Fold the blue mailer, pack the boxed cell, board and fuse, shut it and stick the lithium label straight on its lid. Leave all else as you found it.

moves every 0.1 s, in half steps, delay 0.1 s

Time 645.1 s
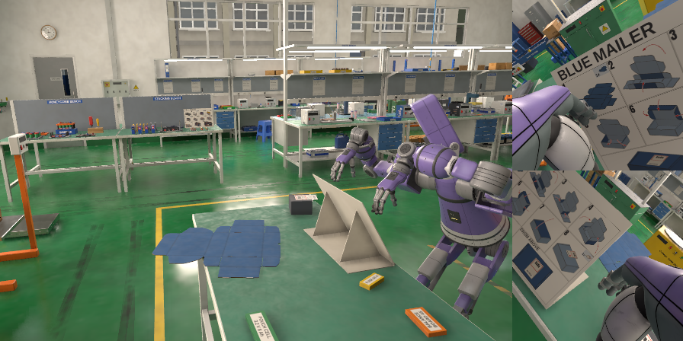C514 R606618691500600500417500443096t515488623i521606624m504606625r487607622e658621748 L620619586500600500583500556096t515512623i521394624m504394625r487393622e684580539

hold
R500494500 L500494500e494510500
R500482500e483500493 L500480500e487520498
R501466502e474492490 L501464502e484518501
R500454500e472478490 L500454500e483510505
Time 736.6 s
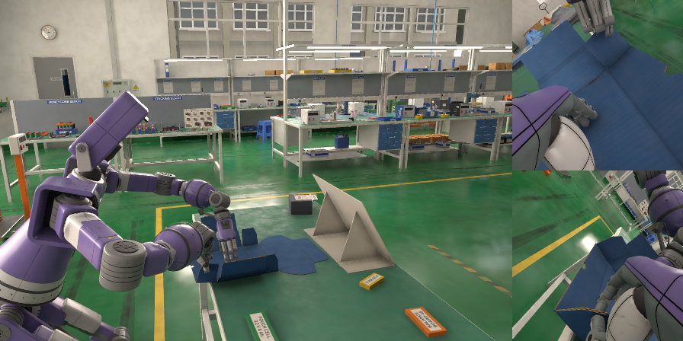C514 R456656540521596518466490594000t518537606i520551608m506544568r490540560e425600445 L467667587503600498469503595096t516510622i521394624m504396625r488393621e397610645

R554498523m500500497r500501497 Lm501507502
R552508521e528500535 Lm501507502
R554514521
R553524519m500501498r500501499 Lm502506502
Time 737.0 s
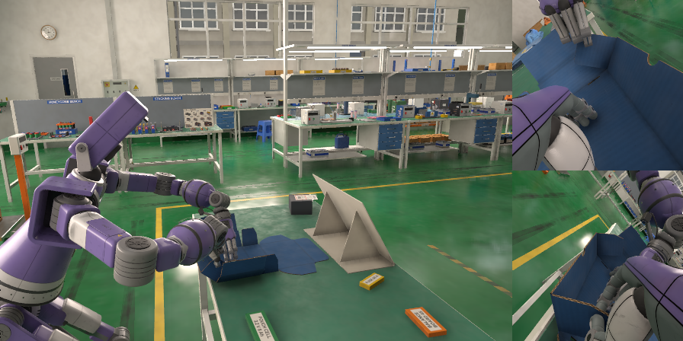C514 R466654545521596518466490594000t519537606i520551608m507544565r490542557e430601452 L466667587503600498469503595096t516510622i521394624m504395625r488393621e397610646

R550530516
R544536512
R539540511 Lm501505502
R528536510
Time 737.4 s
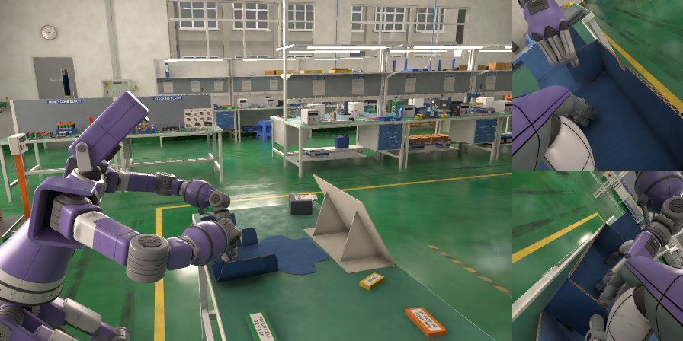C514 R475659548521596518466490594000t519537606i520551608m507545563r490543556e435604459 L466667587503600498469503595096t516510622i521394624m504395625r488393621e397610646

R519528505 Lt497498500
hold
Lm502505502
hold
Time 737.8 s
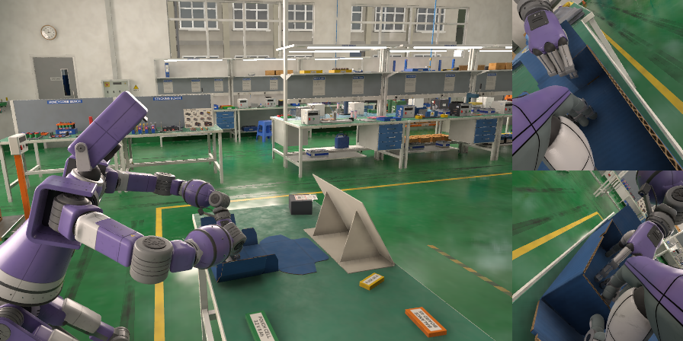C514 R478662549521596518466490594000t520537605i520551607m507545563r490543556e436606462 L466667587503600498469503595096t515510622i521394624m503395625r488393621e397610646

Rt500510495i502490494 Lm503504502
Rt500502499i500497499 Lt499498501
Rt500499500i500501500
Rt500498500i500501500
Rt500497500i500502500 Lm503503502
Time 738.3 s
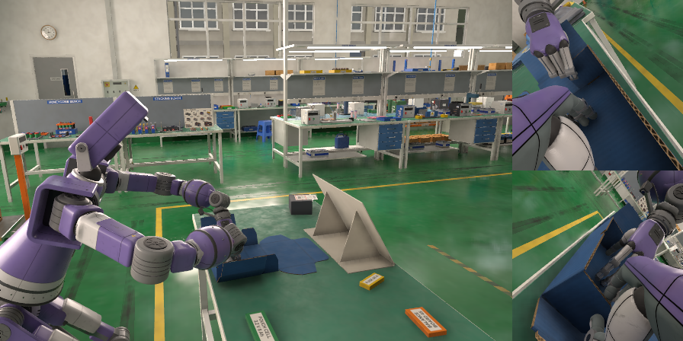C514 R479663549522596518466490594000t520537605i519551607m507545563r490543556e436607462 L466667587503600498468503595096t515510622i521394624m504395625r488393621e397610646

Rt500497501i500503500 Lm502503502
Rt499493502i499509500m500499503r500499502 Lt497498500
Rt498491502i498512500m500499505r500499505 Lm502502502
Rm500499511r500498507
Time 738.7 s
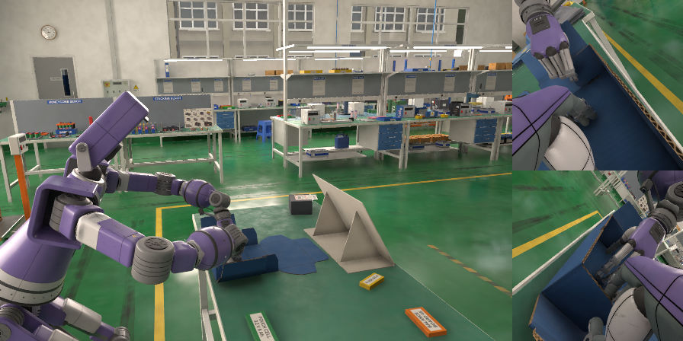C514 R479663549521596518467490594001t520533605i519554607m507545562r490543556e436607462 L467667587502600498468503595096t516510622i521394624m504395625r488393621e397610646

Rm500499511r500498506
R500498500500498500500m500500508r500499505
R502464501501498498500m499501508
R513434504501500496500t500501500m499502508e504470495 Lm502502501
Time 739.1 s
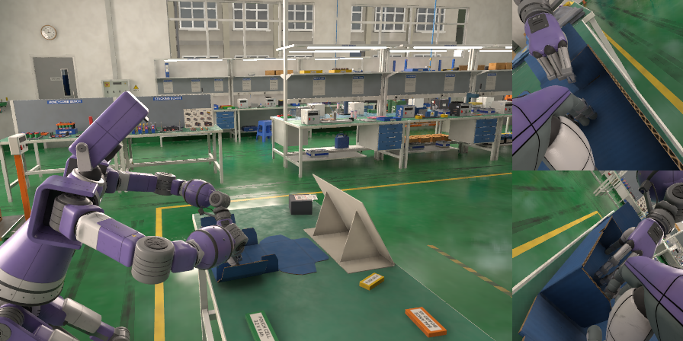C514 R479662549522596518466490594014t518525607i517565607m507543572r490540564e436606462 L467667587502600498468503595096t516509622i521394624m504394626r488393621e397610646

R540438511501500496500t500502500m500501504e514472516
R566460518501500496500m500500499e526484542
R582482525501500496500e527496559 Lm502501502
R590492527502500494500m500499498e531500575
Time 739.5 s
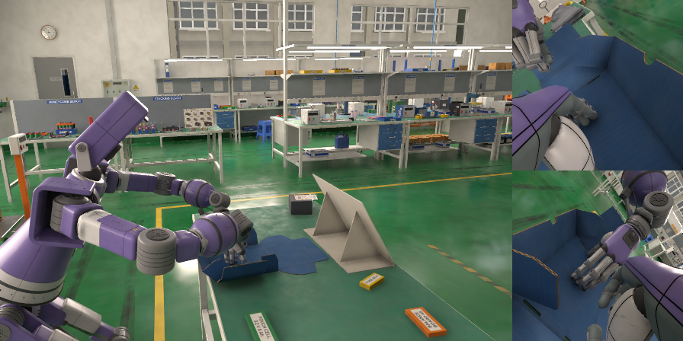C514 R487650551524595519466490593013t518527607i517566607m506544578r490540566e439602466 L467667587502600498468502595096t516509622i521394624m504394625r488393621e397610646

R593496525502500494500m500500498e529500585 Lm501501502
R589496524502500494500m500500498e525498592
R571498520
R548500513 Lt497499500
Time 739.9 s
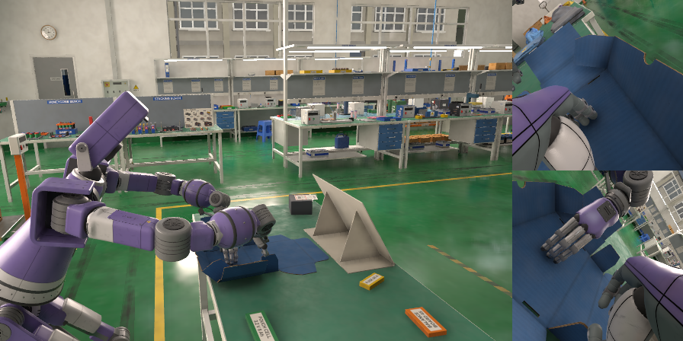C514 R506648557528594521465490593012t518527607i517566607m506544575r490540566e445601484 L467667587502600498468502595096t516509622i521394624m504394625r488393621e397610646

R525502507499502498500
hold
R504504499
Lt496498500m501500501
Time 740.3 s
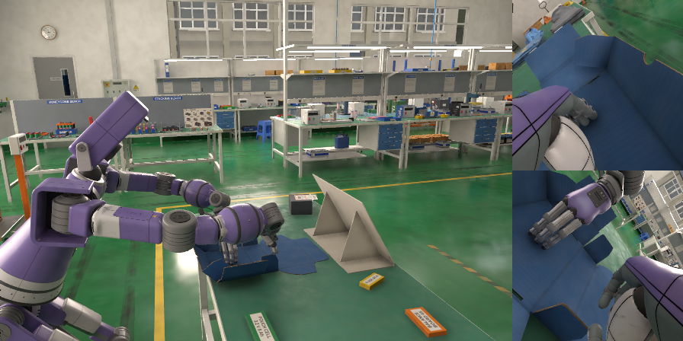C514 R512648559529594520465490593012t518527607i517566607m506543575r490540566e446601493 L467667587502600498469502595096t516509622i521394624m504394625r488393621e397610646

hold
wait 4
R502504499 Lm502500502
hold
hold
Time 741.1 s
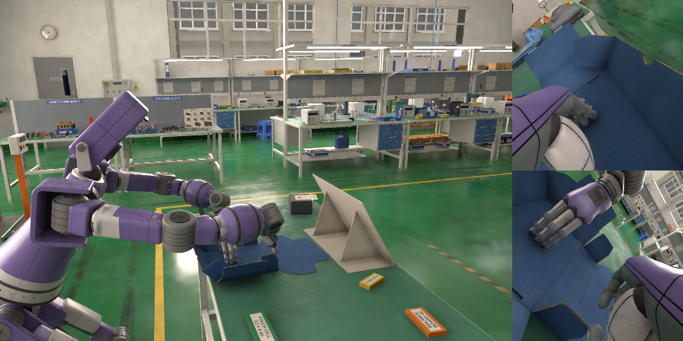C514 R512648558529593520466490593012t518527607i517566607m506543575r490540566e446601492 L466667587502600498468502595096t516509622i521394624m504394625r488393621e397610646

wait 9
Lm501500501
hold
hold
R507524504
R511546505
R511556507t500501500
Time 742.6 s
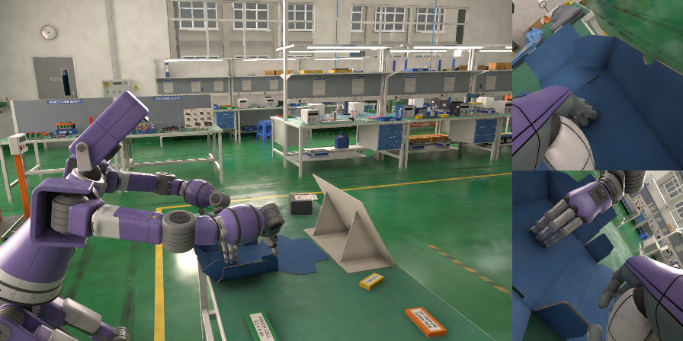C514 R512650558529593520466490593012t518527607i517566607m506543575r490540566e446602493 L466667587502600498468502595096t516509622i521394624m504394625r488393621e397610646

R511552505t500503500i500498501 Lm501499502
R507532504t500505500i501496501
Ri501495500
R504504501i501495500 Lt496499500
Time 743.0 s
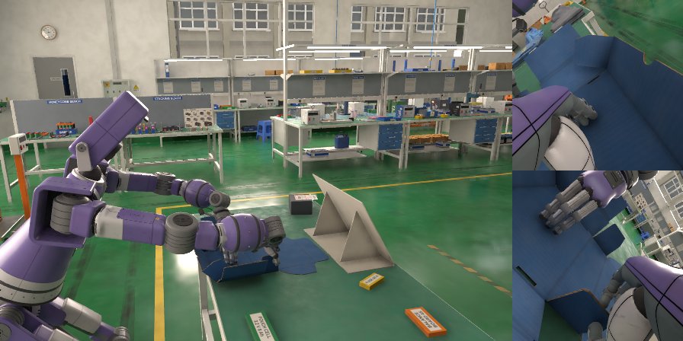C514 R514659559529594520466490593009t518530607i518564608m506543575r490540566e446606500 L466667587502600498468502595096t516509622i521394624m504394625r488393621e397610646

Rt500502500i500495500 Lm502499501
R504502501500498500500i500495500
Rt500503500i500495500
Rt500503500i501495500
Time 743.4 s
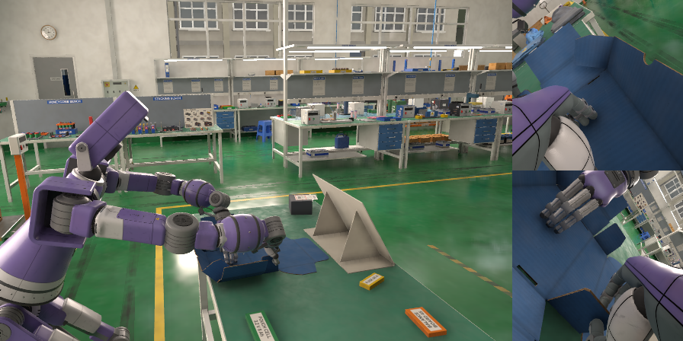C514 R514659559529593520465490593002t518533607i518558608m506543574r490540566e446606501 L466667587502600498468503595096t516509622i521394624m504394626r488393621e397610646

Rt500502499i501495499
Rt500503497i501496497m500500499
Rt501510493i502492493m500500497r500501498
Rt502517489i503487489r500500497
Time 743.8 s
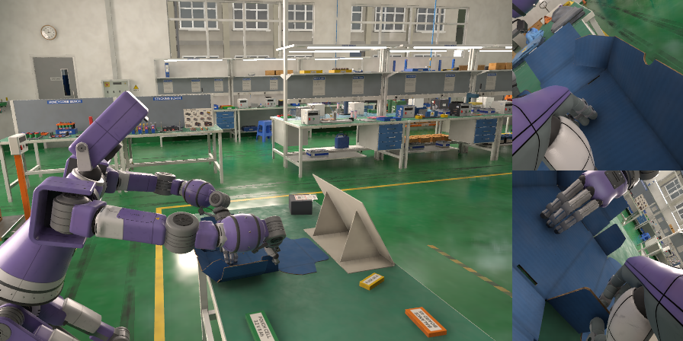C514 R514659559529593521465490593000t518535607i519552607m506544574r490540566e446606501 L466667587502600498468503595096t516509622i521394624m504394625r488393621e397610646

R502502501t502518489i502486490m500500497r500500497
R496496499t502519488i501484489m500500497r500500497
R487488496501500498500t503520488m500500497r500500497
R474484495i503485489m500500497
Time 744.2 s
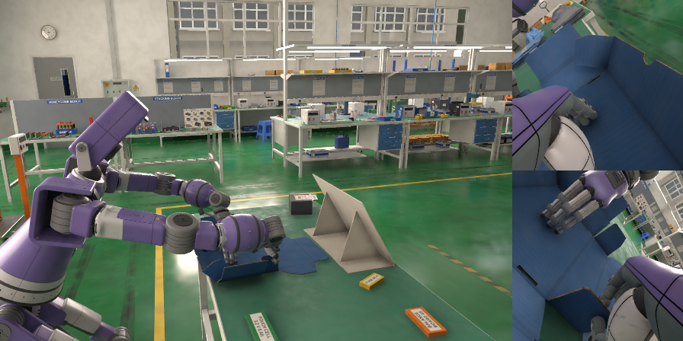C514 R514659559529593520465491593000t517536606i520551606m506544572r490540562e446606499 L466667587502600498468503595096t516509622i521394624m504394625r488393621e397610646

R463482492502500499500m500500497r500501497e493494421
R455484490503500497500t503520486m500500497
R451488489 Lm499499500
R451496489502500499500i504485487m500500497r500501498
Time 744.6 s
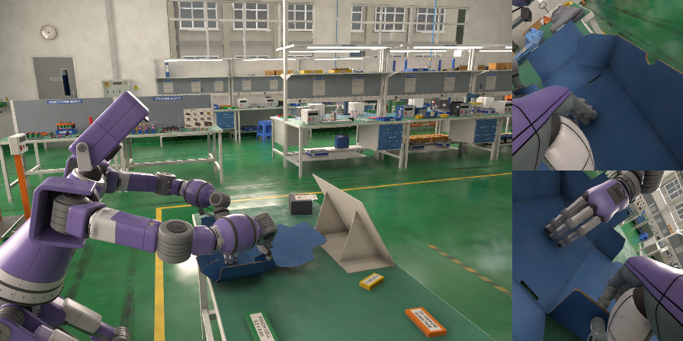C514 R507655558532592521465491593000t517536607i520550607m506546568r490541558e444605483 L466667587502600498469502595096t515509622i521394624m506393625r488393621e397610646

R453506489502498499500 Lm498499501
R453518489501498498500 Lm497500501
R454528487501498498500i504484486m500500498r500501499 Lt497499500m497500502
R458538486 Lm497501502
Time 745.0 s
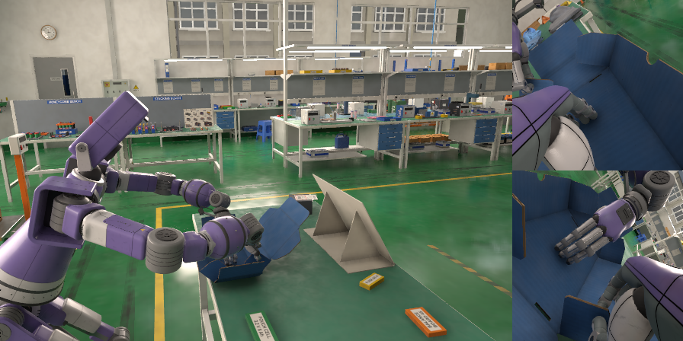C514 R498654555535591522465490593000t516537606i519551608m506546565r490542557e440605471 L466667587502600499469502595096t515509622i521394624m506392624r488393621e397610645

R464544488500498500500t504518489m500499498e485506471 Lt498499500m498502502
R474542491e487506478 Lm498502502
R485534494500500500500 L498528506
R492524498 L498512506m500504502
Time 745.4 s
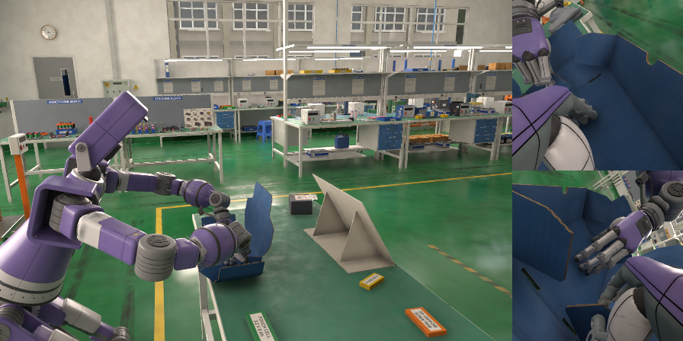C514 R489660552536590523464490593000t518538605i519552608m506545563r490543556e437606464 L466667587502600499469502595096t515509622i521394624m503391625r488393621e397610645

L496488505t500499500m501506502
L497450503m501507502
L499414502t502503501m501504501e501454513
Rt502518490i504483485 L491410510502500499500t502504501m501500499e492448521
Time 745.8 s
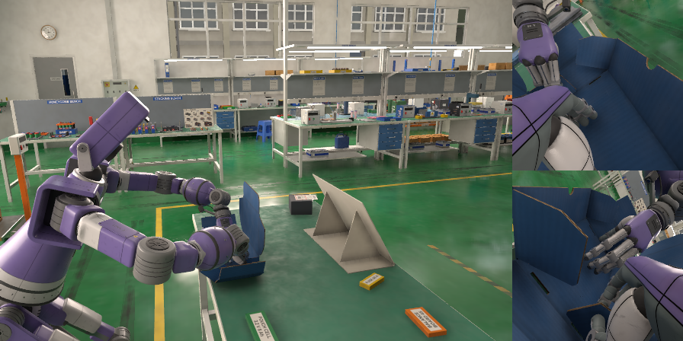C514 R488661552537590523465490593000t518537605i519551608m506545562r490543556e436607463 L466663588501600500469501595096t513508622i521394624m503395627r488393621e397607646

L478420521507498491500m501498498
L464444532515496477500t501501500m501498499
L454462537523496463500
L444470545526496457500
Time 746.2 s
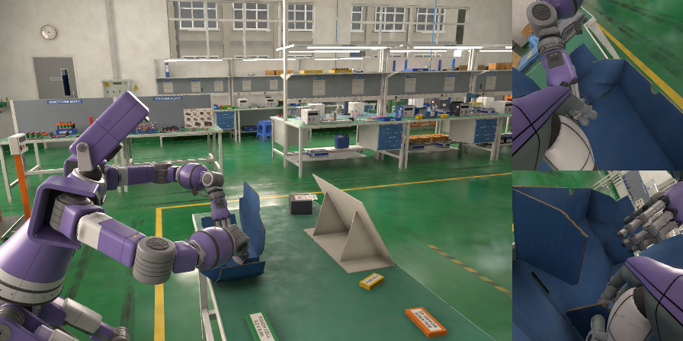C514 R488661552537590524464490593000t518537605i519551607m506545562r490543556e436607463 L461646592510599506468497595096t515512623i521394624m504394625r488393621e391598654

L439472550526496457500
L436474551527496456500
L441478548526496457500
L451480541522496467500
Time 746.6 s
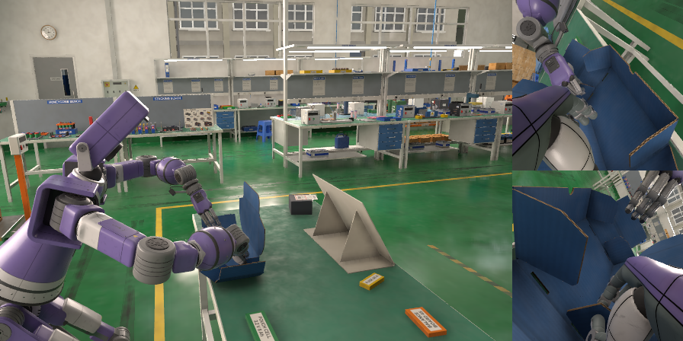C514 R488661552537590524465490593000t518537605i519551607m506545562r490543556e436607463 L450639603541588526462490592096t515512623i521394624m504393625r488393621e371593665

L467486528515498477500
Rt501517490i504482484 L484494514509498488500
hold
hold
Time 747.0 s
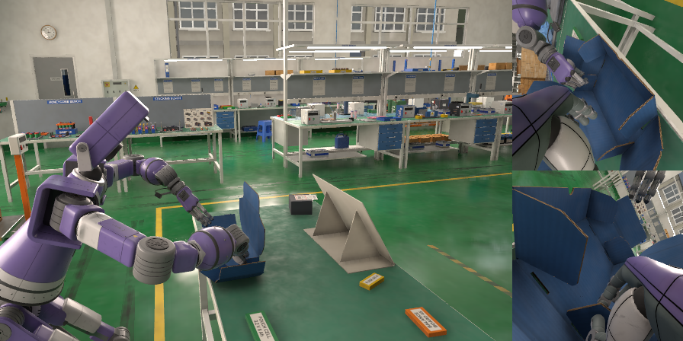C514 R488661552537590524465490593000t518537605i519551607m506545562r490543556e436607463 L442635610556574537458487590096t515512623i521394624m504393625r488393621e357593669

hold
hold
hold
Lt514492502i500494498m500498500r500499500
Lt543467499i502482491m500489497r499493498
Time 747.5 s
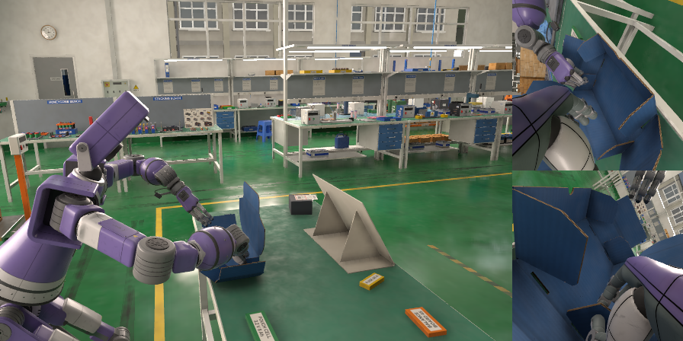C514 R488661552537590524465490593000t518537605i519551607m506545562r490543556e436607463 L442635610556574537458487590096t516512623i521394624m504393625r488393621e358593669

Lt558437483i504474484m500469489r498482493
Lt541416462i505471478m500465485r497476487
Rt501517491i504482483 Lt497416453m500473486r496473482
Lm500485488r497484487
